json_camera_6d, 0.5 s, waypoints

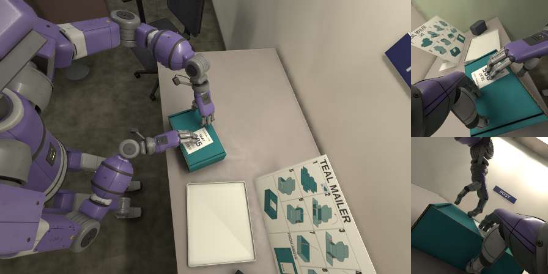R -89 17 817, 52 18 83, 80 -43 -41, 81, tips 15 -1 124, 21 95 125, 4 96 125, -12 95 122. L -31 -87 825, -24 29 93, -52 -84 14, 48, tips 15 -15 124, 21 -79 125, 4 -79 125, -12 -79 122. Base. Camera 810, 9 -41 -91
{"right": {"position": [-0.089, 0.017, 0.817], "rotation": [-0.290, -0.883, 0.369, 0.802, -0.435, -0.409], "gripper": 0.081, "thumb": [0.015, -0.001, 0.124], "index": [0.021, 0.095, 0.125], "middle": [0.004, 0.096, 0.125], "ring": [-0.012, 0.095, 0.122]}, "left": {"position": [-0.031, -0.087, 0.825], "rotation": [-0.821, 0.448, -0.354, -0.519, -0.844, 0.136], "gripper": 0.048, "thumb": [0.015, -0.015, 0.124], "index": [0.021, -0.079, 0.125], "middle": [0.004, -0.079, 0.125], "ring": [-0.012, -0.079, 0.122]}, "base": [0.000, 0.000, 0.000]}

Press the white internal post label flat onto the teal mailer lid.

{"right": {"position": [-0.085, 0.037, 0.811], "rotation": [-0.339, -0.869, 0.360, 0.795, -0.469, -0.383], "gripper": 0.079, "thumb": [0.015, -0.001, 0.124], "index": [0.022, 0.094, 0.125], "middle": [0.005, 0.093, 0.126], "ring": [-0.012, 0.094, 0.122]}, "left": {"position": [-0.033, -0.081, 0.819], "rotation": [-0.819, 0.445, -0.361, -0.515, -0.848, 0.122], "gripper": 0.051, "thumb": [0.015, -0.015, 0.125], "index": [0.021, -0.080, 0.125], "middle": [0.004, -0.084, 0.127], "ring": [-0.012, -0.079, 0.122]}, "base": [0.000, 0.000, 0.000]}
